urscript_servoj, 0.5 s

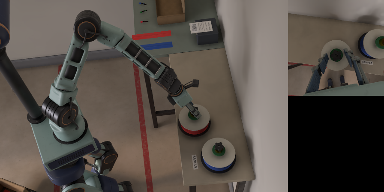R joints -25 35 -47 117 -118 -27 -68, 545 -125 940, 37 -9 -93, 1 -100 10, 60. Torso joints 374. Camera 122 -928 2346, 15 56 -81, 90 -41 -12
servoj([-0.4301, 0.6029, -0.8214, 2.0467, -2.0508, -0.4757, -1.1864])
rq_move(144)
set_torso([0.374])

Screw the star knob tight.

servoj([-0.2996, 0.7519, -0.7665, 1.6726, -2.5132, -0.9377, -1.5846])
